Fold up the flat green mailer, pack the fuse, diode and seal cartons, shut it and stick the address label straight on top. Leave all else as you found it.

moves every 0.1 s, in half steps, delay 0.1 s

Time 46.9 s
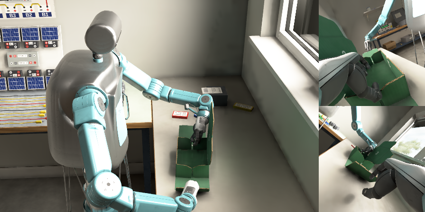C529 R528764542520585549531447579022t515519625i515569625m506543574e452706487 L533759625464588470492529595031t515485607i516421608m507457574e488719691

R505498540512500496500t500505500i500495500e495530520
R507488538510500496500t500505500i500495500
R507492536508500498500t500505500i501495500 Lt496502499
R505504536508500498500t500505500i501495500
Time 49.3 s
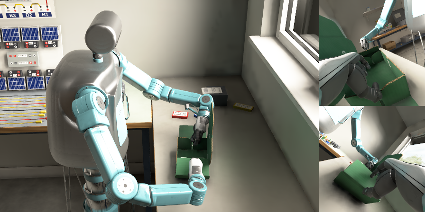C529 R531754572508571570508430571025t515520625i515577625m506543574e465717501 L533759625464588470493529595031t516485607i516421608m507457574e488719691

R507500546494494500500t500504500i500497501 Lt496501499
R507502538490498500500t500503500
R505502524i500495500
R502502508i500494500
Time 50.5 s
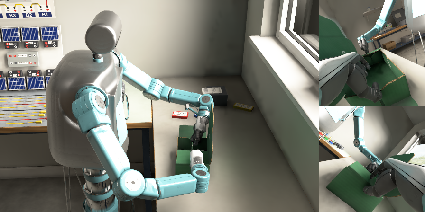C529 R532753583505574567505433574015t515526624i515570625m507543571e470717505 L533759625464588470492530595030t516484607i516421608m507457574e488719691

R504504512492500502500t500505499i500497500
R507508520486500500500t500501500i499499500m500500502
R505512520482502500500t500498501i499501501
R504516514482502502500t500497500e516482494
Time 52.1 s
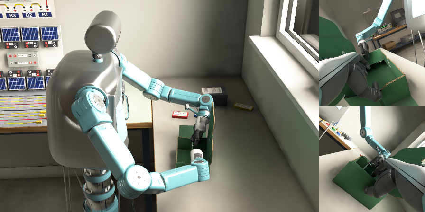C529 R533758585504587549507451587015t515526624i515567625m507543572e475712504 L533759625464588470493529595030t516484607i516421608m507457574e488719690

R500514504484500502500
R500512504480500503500
R500510502478500503500
R500510498478500503500
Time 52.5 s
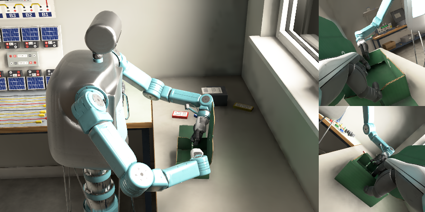C529 R533759585503592539507461592012t515527624i516566625m507543571e478709504 L533759625464588470493529595030t516484607i516421608m507457574e488719690

R500510496478500503500
R500512498476500503500i500496499 Lt497503500
R502512500474500503500t500501500
R502512500474500503500
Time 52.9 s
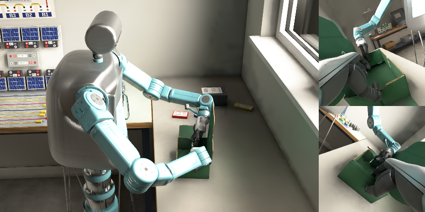C529 R533760585502597524507476597010t516529623i516565625m507543570e481705504 L533759625464588470493529595030t516484607i516421608m507457574e488719691

R500514500476500503500
R500514498476500503500e524480513
R500516500474500503500t500503500i501496500 Lt497502499
R500518500474500503500
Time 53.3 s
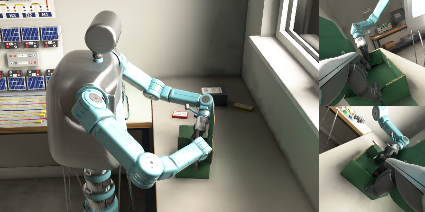C529 R533760584501600507507493599009t516529623i515564624m507543569e486701506 L533759625464588470493529595031t516485607i516421608m507457574e488719690

R502522500474500505500
R502522498474500505500i500496499
R502518494482500502500t500502499i500495499m500500501
Rt500504499i500494499
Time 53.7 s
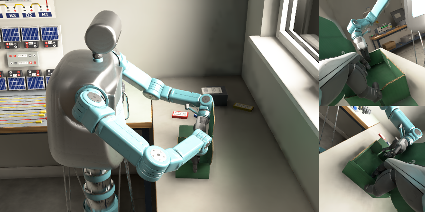C529 R533762585500600492507508599008t516530624i516564625m507543571e492698511 L533759625464588470493529595030t516484607i516421608m507457574e488719690

Rm500501499
Rt500503499
Rt500503499i501494498
R502512492500500502500t500505499i501493498 L496520502
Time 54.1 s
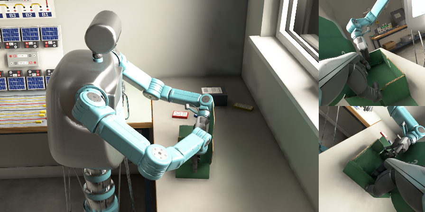C529 R533762585500599487507513599008t516531623i515563625m507544570e492698512 L533759625464588470493530595031t516485607i516421608m507457574e488719690

R500510490512500500500i501492498m500500499 L498514502494502502500
R500504488528500499500t501507498i501492498 L500508500
R500502486536500499500t501508498i501491498m500500498 L502506498496502502500
R502502486540502497500t502512497i502489497m500500497 L500506498496502502500
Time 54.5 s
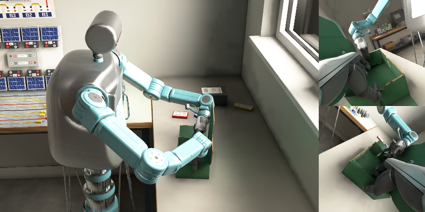C529 R533762585500600501507499600009t515530624i515562624m507545570e489700509 L534759625463588470493530595031t515485607i516421608m507457574e488719690

R500504488540502497500t501514496i502489497
R500508488538500497500m500500497
R502516490524500499500t501515496i501493498m500500497 Lt500501499
R502526492i501494498 L498508500
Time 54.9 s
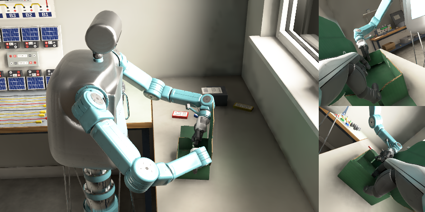C529 R533761585502596527506473596013t516526624i516559624m506548569e481705504 L534758625463588469494531595031t513485607i516421608m507457574e489718690

R502530494t501515496i501495498m500499498 Lt501501499
R502532496500502502500t501514497i501492498m500499499 Lt502501499
R502532496498502502500i501493498
R502532496498502502500 Lt503502499
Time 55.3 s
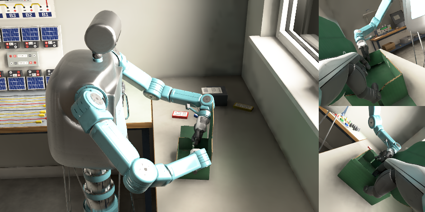C529 R533761585503596527506473596013t516527624i516559624m506551567e480706504 L534758625463588469494531595031t513485607i516421608m507457574e489718689

R502532496 Lt503502499
Rt500513497 Lt503502499
R500532496502500504500 Lt503502499
Lt503502499
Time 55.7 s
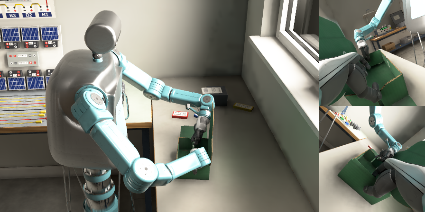C529 R533761585504597525507475597013t516526624i517558624m506551567e481706504 L534758625463588469494531595031t515485607i516421608m507457574e489718689

hold
hold
Rt501517496i501491497m500497501
Rt502529491i503480491
R500532496496500504500t502533488i504477488
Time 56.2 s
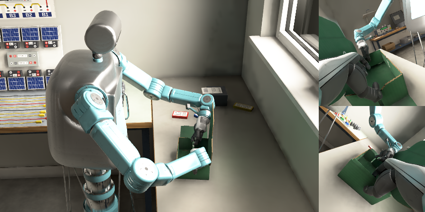C529 R533761585503597525507475597013t516526624i517557624m506550567e481706504 L534758625463588469494531595031t516485607i516421608m507457574e489718689

R500532498490500504500t503533488
R500532498490500504500t502534487i501477488e512496508
R500532498490500504500i503477488m500497501e510498508
Rt503535486i504476487m500497501
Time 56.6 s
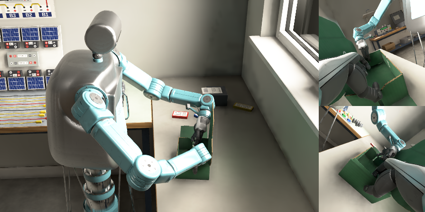C529 R533762585503598518507482598010t516528624i518555623m506550566e483704505 L534758625463588469494531595031t516485607i516421608m507457574e489718689

hold
Rt503536485i505476487m500497501
Rt503537484i505475486 Lt501502499
hold
Rt504538483i506474485m500498500
Rt503536485i505476487
Rt502529489i503482491
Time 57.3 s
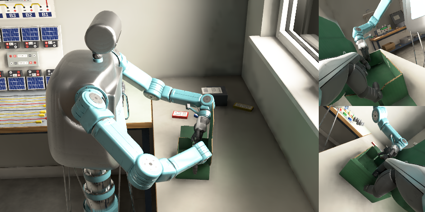C529 R533762585502599515507485599009t516528624i517554623m506550566e485703505 L534758625463587469494531595031t516485607i516421608m507457574e489718689

R500532496t501521493i502489495 Lt500502499
R500534496t500516496i501494498
Rt500514497i500497499
R500534496508500502500t500512498i500499500
R500534494514500502500t500510498i499500500
R500532492516502502500t499510498i499501500m500498500
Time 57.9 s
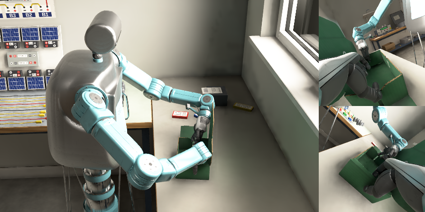C529 R533762585503599516506484598011t516526624i517555623m506549565e484703505 L534758625463587469494531595031t516485607i516421608m507457574e489718690

R500534492516502504500t499510498i499502500
Rm500497500
Rt500510499i500501501
Ri500501501m500497501
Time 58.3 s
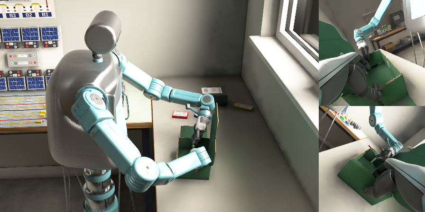C529 R533762585503597524507476597016t516523624i516557623m506549565e482705504 L534758625463587469494531595031t516485607i516421608m507457574e489718690

Rm500496501
hold
R500534490504500504500
Rt500516497i501495498m500496502
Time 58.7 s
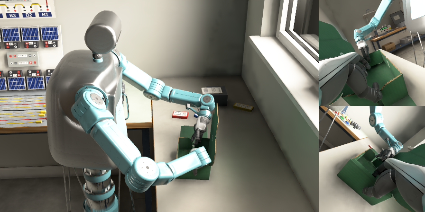C529 R533762586503597524507476597017t516522625i516559624m506548565e482705504 L534758625463587469494531595031t516485607i516421608m507457574e489718689

Rt502528492i503483493
Rt503541484i505472485
R498532490498500504500t504545481i506470483m500497501
R498532490492500504500m500498501
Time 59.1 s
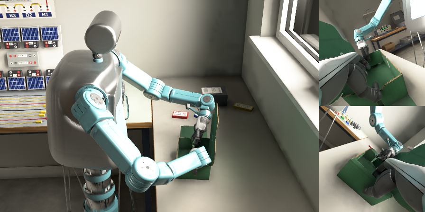C529 R533762586503597524506476597015t516522625i517555623m506548565e482705505 L534758625463587469494531595031t516485607i516421608m507457574e489718689

R498532492492502506500 Lt501501500
R498530492494502506500i505476485m500498500
R498530492498500504500
R498530492502500504500 Lt500501500
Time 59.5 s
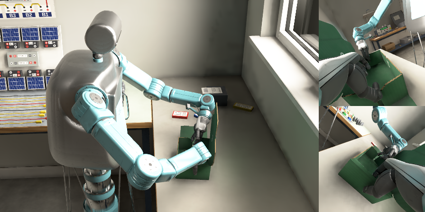C529 R533763585503599515507485599010t516525624i517552622m506548564e484703505 L534758625463587469494531595031t516485607i516421608m507457574e489718689

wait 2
R498530490t503540483i504479487m500498500
R498532490t502533488i503485492
R498534490t501526492i501491496
Rt501520495i501497499
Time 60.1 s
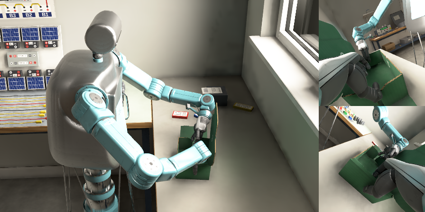C529 R533763585503599514506486599010t516525624i517552622m506549564e485703506 L534758625463587469494531595031t516485607i516421608m507457574e489718689

R498534490510502504500t500517496i500499500
R498534488516502504500t500515497i500501500
R498534488518500504500t500514497i500502500
R498536488518500504500t500513498i500502501
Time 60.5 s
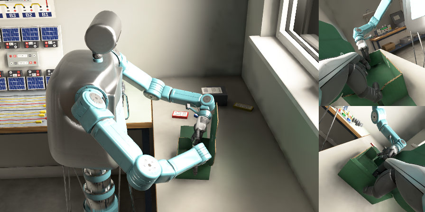C529 R533762586503598519507481598014t516523625i517554623m506549564e484704505 L534758625463587469494531595031t516485607i516421608m507457574e489718689

Rt500513498i500502501 Lt499501500
Rt499513498i499502501m500497500
Rt500513498
Rt500512498m500497501
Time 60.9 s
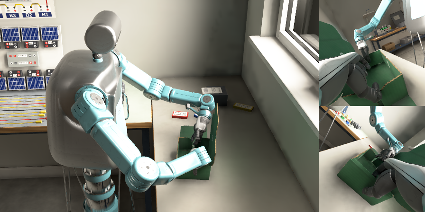C529 R533762586503597523506476597017t516521625i516558624m506549564e482706505 L533758625463587469494531595031t516485607i516421608m507457574e489718689

Rm500496501
Lt500501500
R498536488i500501500
hold
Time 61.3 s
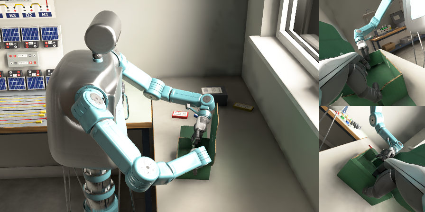C529 R533762586503597523506476597017t516521625i516558624m506548564e482706505 L533758625463587469494531595031t516485607i516421608m507457574e489718690

hold
Ri500499500m500496502
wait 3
Rt500509499i500499500m500499501
Rt500503500
Rt500499500i500501500m500500501
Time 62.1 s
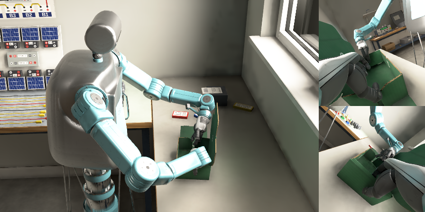C529 R533762586503597524506476597019t516521625i516560625m506548564e482706505 L534758625463587469494531595031t516485607i516421608m507457574e489718690

Rt500499500 Lt500501500
R498534488t500499500i500502500
hold
Rt500503500i500501500
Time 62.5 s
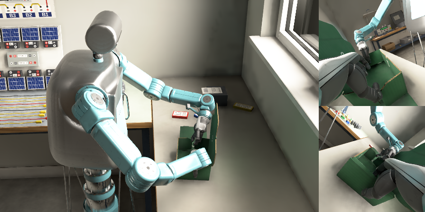C529 R533764585503597524507476597025t516516625i516562625m506549564e482706505 L534759625463587469494531595032t516486607i516421608m507457574e489718690

Rt500504499i500501500
R500506500504500500500t500504499i500501500m500498501 Lt500499500
Rt501505499
R498506498t499507499i499502500m500495510
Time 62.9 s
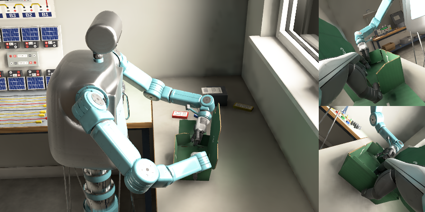C529 R533766584502597525507475597025t516516625i516563625m506548565e481707505 L533759625462587469494532595032t516486607i516421608m507457574e489719690

Rt500510499i500498500m500496508
Rm500497504 Lt500499500
Rm500499498
Rt500509499m500500497
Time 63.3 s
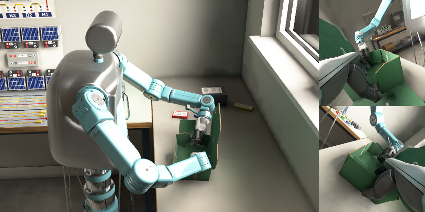C529 R533766584502597525507475597022t515517625i516562625m506545571e481707505 L533759625462587468494532595031t516485607i516421608m507457574e489719690

Rt499510500i499507501m500499504
Rt500511500i499508501m500498506
R500502498494502500500t500511499i499510500
R502500494480502501500t500511498i500504500m499498504
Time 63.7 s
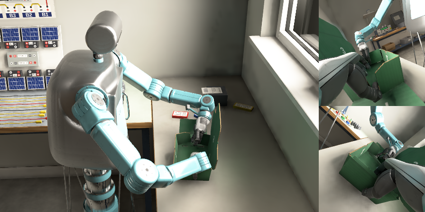C529 R533766584502597525507475597023t515518625i515566625m506545572e481707505 L533759625462587468494532595030t516484607i516421608m507457574e489719690

R502498496472502501500t500511498m499499503e528464501
R502496500468502501500t500510498
R502496506468500503500m500499501
R500494510468500505500t500508498
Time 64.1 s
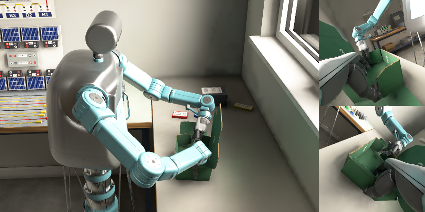C529 R533765583503600506508494599020t515523625i515571625m506544576e486701506 L533759625462587468494532595030t516484607i516421608m507457574e489719690

R502494510468500505500 L500490500
R502494508472500505500m500499499 L500464496500498502500
R502496506478500503500t500504499i500497499m500500498 L498450492496486508500
R500500502486500502500t501512498i501486497m500499497 L492454486492468518500
